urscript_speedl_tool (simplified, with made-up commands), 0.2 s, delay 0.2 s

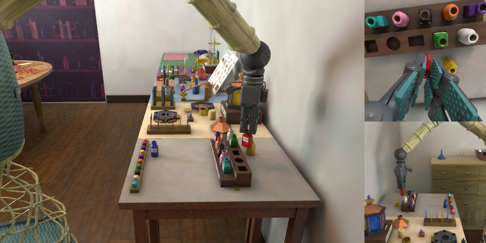R 217 358 795, 1 100 -1, 38 0 93, 10. Camera 494, 0 39 92, 100 0 0

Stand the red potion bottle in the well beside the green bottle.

speedl(in_tool([0.021, -0.057, 0.006, -0.03, -0.01, 1.03]), a=5)
rq_move(254)
